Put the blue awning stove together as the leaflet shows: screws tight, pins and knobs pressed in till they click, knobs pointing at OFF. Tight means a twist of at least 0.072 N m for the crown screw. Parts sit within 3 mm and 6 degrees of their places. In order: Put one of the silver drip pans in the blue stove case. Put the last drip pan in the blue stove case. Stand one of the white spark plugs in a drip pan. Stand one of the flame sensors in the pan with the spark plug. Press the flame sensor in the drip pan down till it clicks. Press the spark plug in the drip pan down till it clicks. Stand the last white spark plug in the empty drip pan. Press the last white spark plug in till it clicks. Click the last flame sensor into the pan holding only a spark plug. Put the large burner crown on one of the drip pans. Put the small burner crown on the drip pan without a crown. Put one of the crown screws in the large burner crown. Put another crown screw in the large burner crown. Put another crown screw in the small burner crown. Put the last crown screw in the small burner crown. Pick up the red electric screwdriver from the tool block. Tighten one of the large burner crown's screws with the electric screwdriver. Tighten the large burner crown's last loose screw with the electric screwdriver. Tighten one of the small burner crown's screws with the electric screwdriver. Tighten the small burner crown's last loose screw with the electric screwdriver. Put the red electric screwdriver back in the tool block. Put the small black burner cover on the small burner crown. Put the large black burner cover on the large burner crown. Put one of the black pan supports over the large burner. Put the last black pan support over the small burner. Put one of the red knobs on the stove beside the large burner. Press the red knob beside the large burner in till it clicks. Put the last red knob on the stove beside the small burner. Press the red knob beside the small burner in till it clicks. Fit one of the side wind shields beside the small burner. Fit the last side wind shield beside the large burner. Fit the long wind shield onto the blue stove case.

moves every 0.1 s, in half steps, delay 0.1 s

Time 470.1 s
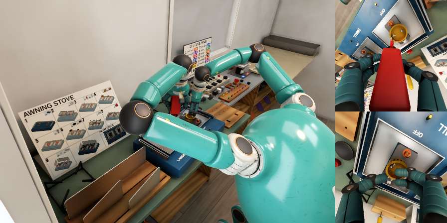C533 R536656488492599512488511401013t500484630i512515630m488514631e607580511 L510625453496595531401500489035t500526645i512474646m488474646e478582369

L498506498
L496500500
hold
L498496500t500464484m500529487
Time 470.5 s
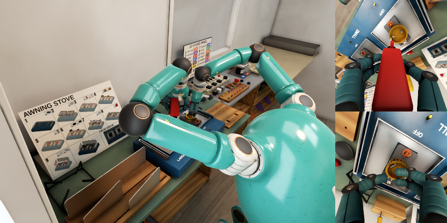C533 R536656488492599512488511401013t500484630i512515630m488514631e607580511 L509627453496595531401500489035t500527646i512475646m488475645e478583369

L498496498
L496494498
L496496500
L496498500
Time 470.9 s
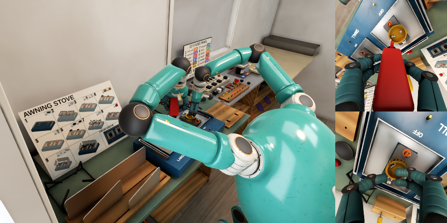C533 R536656488492599512488511401013t500484630i512515630m488514631e607580511 L509626453497595531401500489035t500527646i512475646m488475645e478583368

L496498500
L496498500
L496500498
L496500498
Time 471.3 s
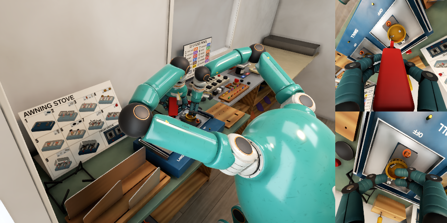C533 R536656488492599512488511401013t500484630i512515630m488514631e607580511 L508626453497595531401500489035t500527646i512475646m488475645e478584368

L496500500
L496500500
L496500500
L496498498
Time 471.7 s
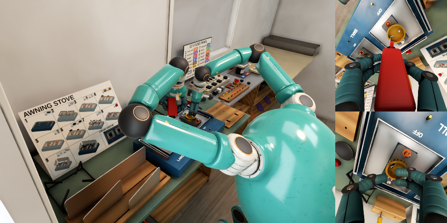C533 R536656488492599512488511401013t500484630i512515630m488514631e607580511 L507626453497595531401500489035t500527646i512475646m488475645e478584367

L496492498
L498482498
L498476496
L492482486
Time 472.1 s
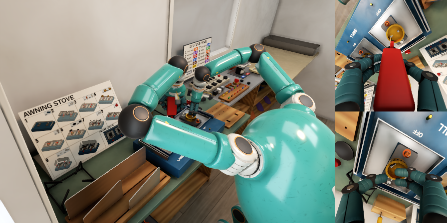C533 R536656488492599512488511401013t500484630i512515630m488514631e607580511 L506625452497595531401500489035t500527646i512475646m488475645e478584367

L488492478
L492496482
hold
L500498500
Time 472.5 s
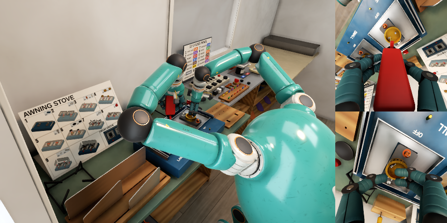C533 R536656488492599512488511401013t500484630i512515630m488514631e607580511 L504623449497595531401500489035t500527646i512475646m488475645e478584363

hold
hold
L508500510498500502500
L516502520494500504500
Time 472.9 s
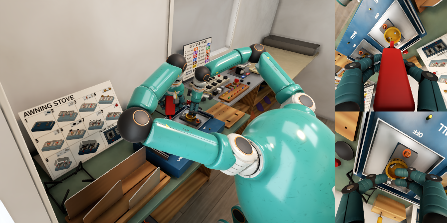C533 R536656488492599512488511401013t500484630i512515630m488514631e607580511 L505623449496595531401500489035t500527646i512475646m488475645e478584363

L520502524494500506500t500463483i500528488m500528488
L518502520496500504500
L510500510498500502500
hold
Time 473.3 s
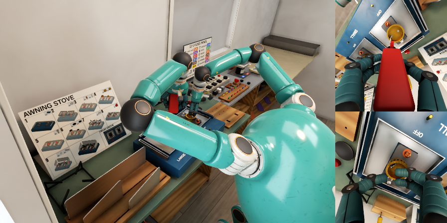C533 R536656488492599512488511401013t500484630i512515630m488514631e607580511 L508624454493596527401496489035t500527646i512475646m488475645e478582372

hold
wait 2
L498504500
L496510500
L498510500
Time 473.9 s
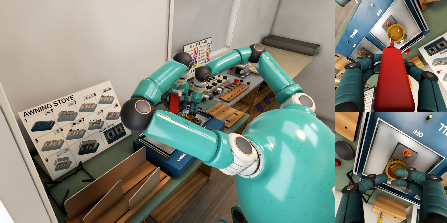C533 R536656488492599512488511401013t500484630i512515630m488514631e607580511 L508624454493596527401496489035t500527646i512475645m488475645e478582372

L498506500
L498504500
hold
L498500498
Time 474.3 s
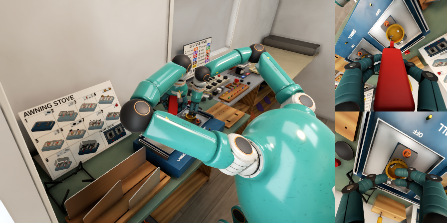C533 R536656488492599512488511401013t500484630i512515630m488514631e607580511 L508626454493596527401496489035t500527646i512475645m488475645e478583372

L496498498
L496498498
L494498498
L494498498
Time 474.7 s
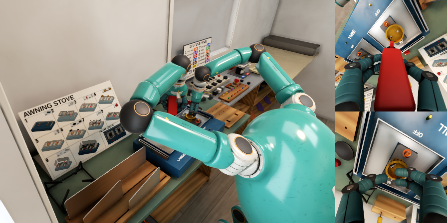C533 R536656488492599512488511401013t500484630i512515630m488514631e607580511 L507626454493596527401496489035t500527646i512475645m488475645e478583371

L494498500
L498500500
L502502500i500528489m500528489
hold
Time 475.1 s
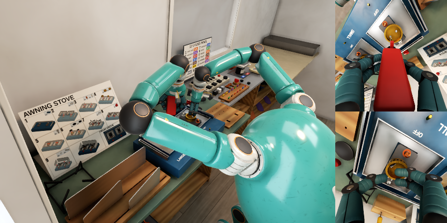C533 R536656488492599512488511401013t500484630i512515630m488514631e607580511 L506626454493596527401496489035t500527646i512475645m488475645e478584371

hold
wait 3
L500498500
L500496502
L502498502
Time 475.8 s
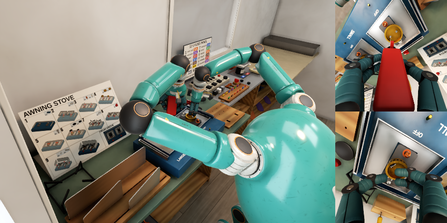C533 R536656488492599512488511401013t500484630i512515630m488514631e607580511 L506626454493596527401496489035t500527646i512475646m488475645e478583371

L502500502
L502504500
L500506500
hold
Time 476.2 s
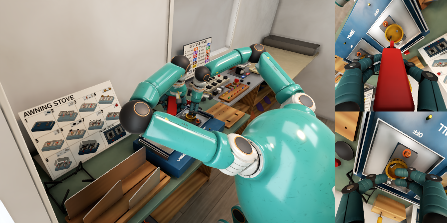C533 R536656488492599512488511401013t500484630i512515630m488514631e607580511 L507627454493596527401496489035t500527646i512475645m488475645e478584372

hold
hold
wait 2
L500506500
L500512500
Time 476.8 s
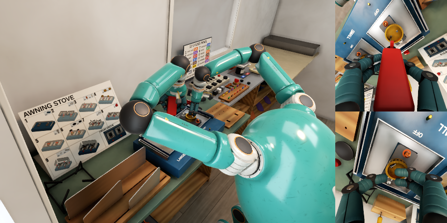C533 R536656488492599512488511401013t500484630i512515630m488514631e607580511 L507627454493596527401496489035t500527646i512475645m488475645e478584371

L498516500
L498520500
Le500500500
Lt500462480i500527490m500527490
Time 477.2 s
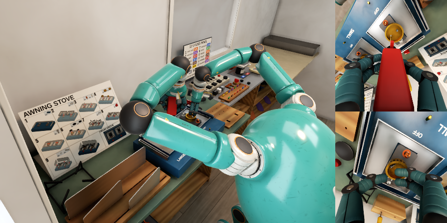C533 R536656488492599512488511401013t500484630i512515630m488514631e607580511 L507627454493596528401496489035t500527645i512475645m488475645e478583371

L498520498
hold
L498520498
hold
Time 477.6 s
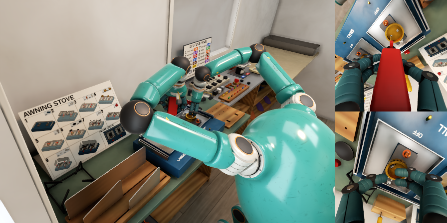C533 R536656488492599512488511401013t500484630i512515630m488514631e607580511 L507627454493596528401496489035t500525644i512473645m488473645e478583371

hold
L496520498
hold
hold
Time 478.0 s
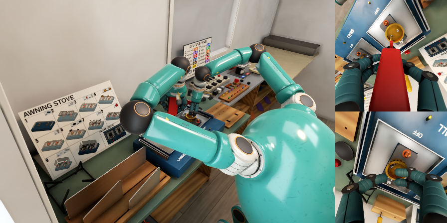C533 R536656488492599512488511401013t500484630i512515630m488514631e607580511 L507627454493596528401496489035t500525644i512473645m488473645e478583371

hold
hold
L498520498
hold
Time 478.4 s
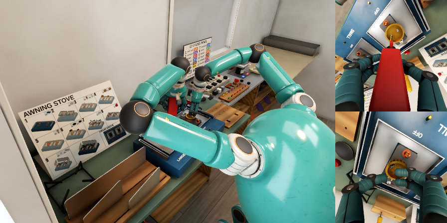C533 R536656488492599512488511401013t500484630i512515630m488514631e607580511 L507628454493596528401496489035t500525644i512473645m488473645e478583371

hold
L496520498
hold
hold
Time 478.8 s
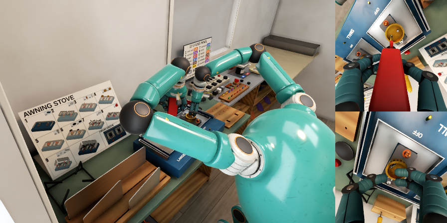C533 R536656488492599512488511401013t500484630i512515630m488514631e607580511 L507628454493596528401496489035t500525644i512473645m488473645e478584371

hold
hold
L498520500
hold
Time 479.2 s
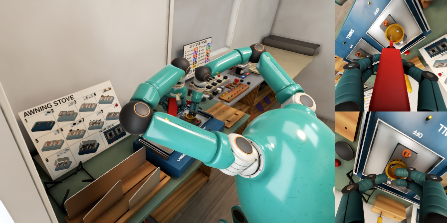C533 R536656488492599512488511401013t500484630i512515630m488514631e607580511 L507628454493596528401496489035t500525644i512473645m488473645e478584371

L498518498
hold
hold
hold
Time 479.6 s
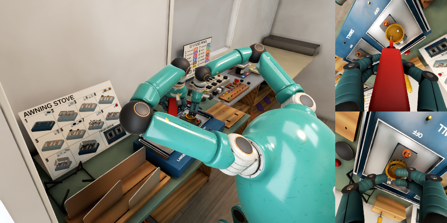C533 R536656488492599512488511401013t500484630i512515630m488514631e607580511 L507628454493596528401496489035t500525644i512473645m488473646e478584371

Lt500465483
Lt500466484i500532489
hold
hold
hold
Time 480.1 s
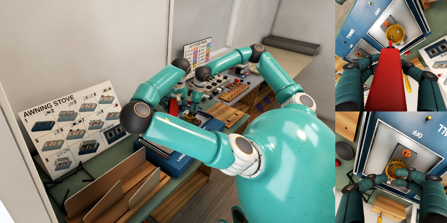C533 R536656488492599512488511401013t500484630i512515630m488514631e607580511 L507628454493596528401497487035t500524644i512471646m488472646e478584371

hold
hold
hold
hold
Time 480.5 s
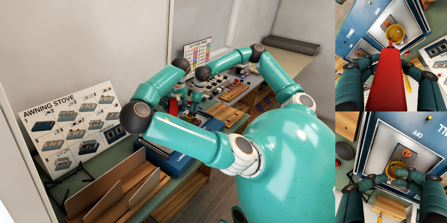C533 R536656488492599512488511401013t500484630i512515630m488514631e607580511 L507628454493596528401497488035t500524644i512471646m488472646e478584371

L496512500
L496506500
L496502500498498502500
L496498500498494502500
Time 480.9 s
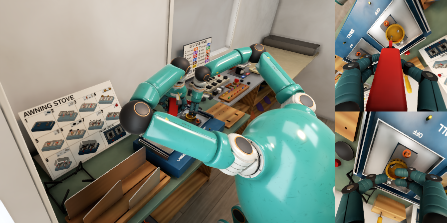C533 R536656488492599512488511401013t500484630i512515630m488514631e607580511 L507628454494596527401497487035t500524644i512471646m488472646e478584371

L496490498498496502500
L498482498
L494474492
L488476484500504502500
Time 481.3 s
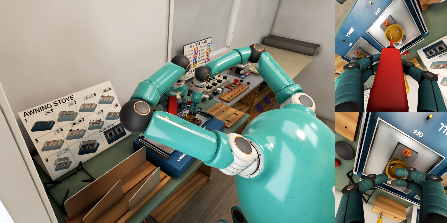C533 R536656488492599512488511401013t500484630i512515630m488514631e607580511 L506626454493596526401496485035t500525644i512472646m488472646e478583372

L480482476500506502500
L480490474500508500500
L486496482500506500500
hold
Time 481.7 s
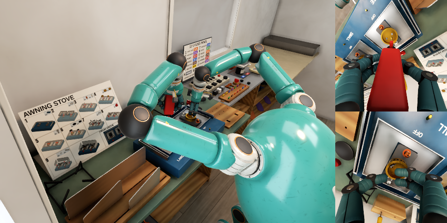C533 R536656488492599512488511401013t500484630i512515630m488514631e607580511 L502623449493596527401496489035t500525644i512472646m488472646e478584366

hold
L502498500
hold
hold
hold
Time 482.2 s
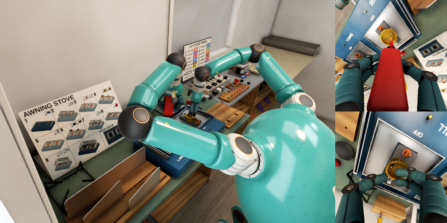C533 R536656488492599512488511401013t500484630i512515630m488514631e607580511 L502623449493596527401496489035t500525644i512472646m488472646e478584365

L496506494502500496500
L494512488504500492500
L494512490
L498510494502500496500
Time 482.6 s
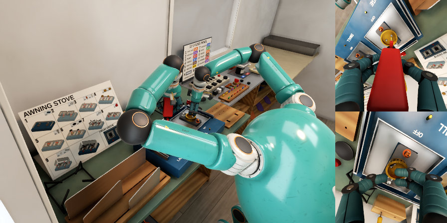C533 R536656488492599512488511401013t500484630i512515630m488514631e607580511 L501625447496596528401499489035t500525644i512472646m488472646e478585362

L500508498
L500506500
hold
hold
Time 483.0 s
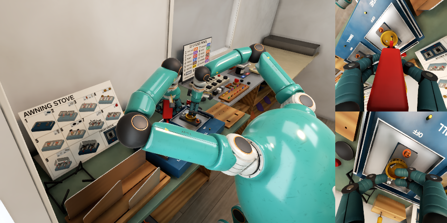C533 R536656488492599512488511401013t500484630i512515630m488514631e607580511 L501626447497596529401501489035t500525644i512472646m488472646e477586361

hold
hold
hold
L500504500
L500510500
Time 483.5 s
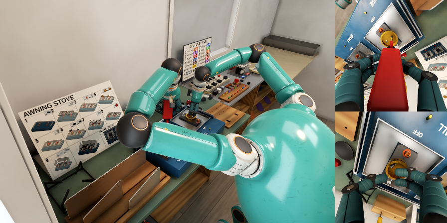C533 R536656488492599512488511401013t500484630i512515630m488514631e607580511 L501627447497596529401501489035t500525644i512472646m488472646e477586361

L500514498
L500518498
hold
L498518500
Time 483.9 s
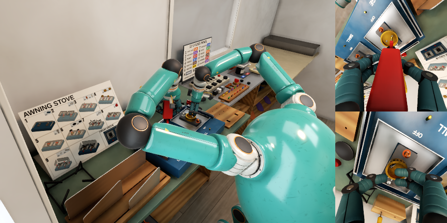C533 R536656488492599512488511401013t500484630i512515630m488514631e607580511 L501627447497595530401500489035t500525644i512472646m488472646e477587360

L498520500
hold
hold
hold
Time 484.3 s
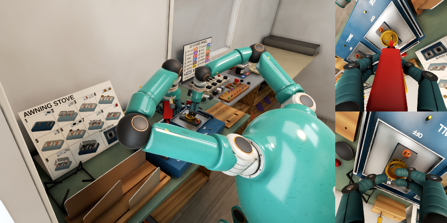C533 R536656488492599512488511401013t500484630i512515630m488514631e607580511 L501627447497595530401500489035t500524644i512472646m488472646e477587360

hold
L500520498
hold
hold
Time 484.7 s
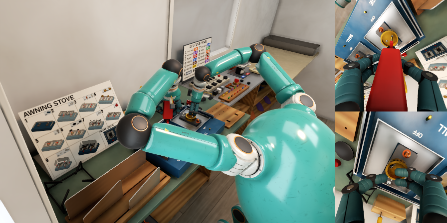C533 R536656488492599512488511401013t500484630i512515630m488514631e607580511 L501627447497595530401500489035t500524644i512472646m488472646e477587360

hold
L498520500
hold
L498520498
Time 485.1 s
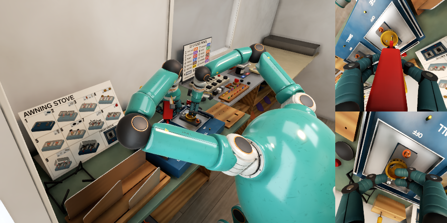C533 R536656488492599512488511401013t500484630i512515630m488514631e607580511 L501627447497595530401500489035t500524644i512472646m488472646e477587360

hold
hold
hold
hold
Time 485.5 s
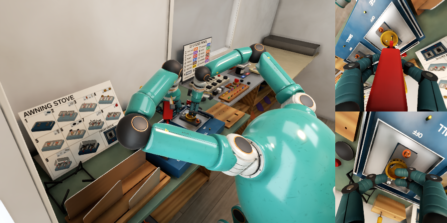C533 R536656488492599512488511401013t500484630i512515630m488514631e607580511 L501628447497595530401500489035t500525644i512472646m488472646e477587360

hold
L498518498
hold
hold
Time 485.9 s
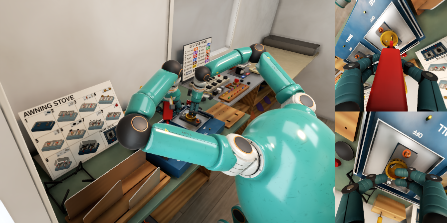C533 R536656488492599512488511401013t500484630i512515630m488514631e607580511 L501628447497595530401500489035t500524644i512472646m488472646e477587360

L500518500
hold
hold
L498518498
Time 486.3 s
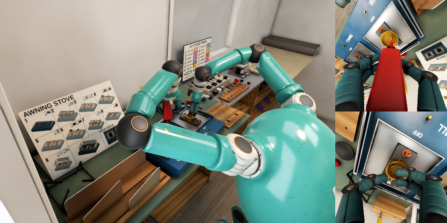C533 R536656488492599512488511401013t500484630i512515630m488514631e607580511 L501628447497595530401500489035t500524644i512472646m488472646e477587360

hold
hold
hold
hold
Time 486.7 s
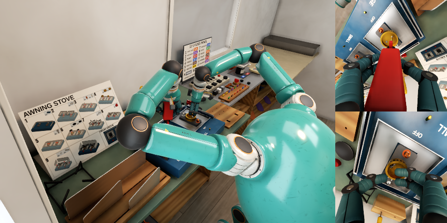C533 R536656488492599512488511401013t500484630i512515630m488514631e607580511 L501628447497595530401501488035t500524644i512472646m488472646e477587360

hold
hold
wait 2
R502488522498504498500 L498510500
R508472546494508498500 L498504500
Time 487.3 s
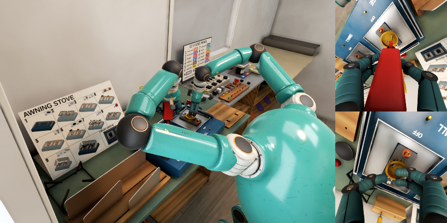C533 R536656488492599512488511401013t500484630i512515630m488514631e607580511 L501628447497595530401501488035t500524644i512472646m488472646e477587360

R512458568492512498500 L500500500498498500500
R514450580492514496500 L500494500498492500500
R516448584492514496500 L500484500
R518448586492516496500e522492504 L502472504e506486504
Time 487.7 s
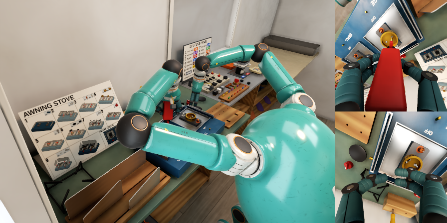C533 R538648502495600508480507402013t500484630i512515630m488514631e614580514 L501628447496596528401501484035t500524644i512472646m488472646e477587361

R518448586492516496500 L514464518
R518448582492514496500 L528462536500502502500
R514458564494510498500 L544476558500504502500
R510472548498508498500 L558490574
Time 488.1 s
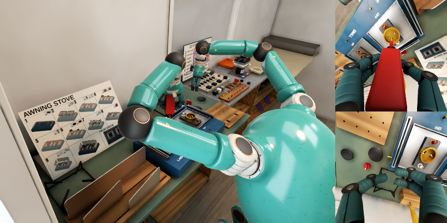C533 R541636520499600501470501405013t500484630i512515630m488514631e618579515 L504621451496596528401500485035t500524644i512472646m488472646e478583367

R504486524500504498500 L562496580502502500500e518476592
L562496580502502500500e524476590
L562498578500502500500e530482592
L562498580500504500500e536486590
